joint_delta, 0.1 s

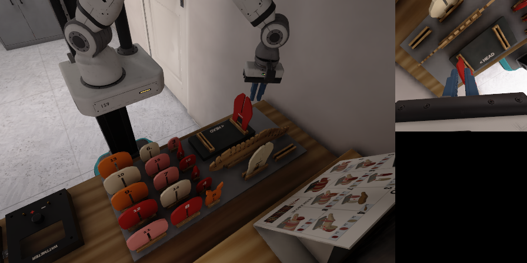R joints -43 37 95 1 49 77, 474 394 1018, -1 0 -100, -57 -82 0, 12. Torso joints 591. Base. Camera 853 -107 1495, -55 38 -74, 55 84 3

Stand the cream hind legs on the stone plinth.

R522516480497503576500 B500500500
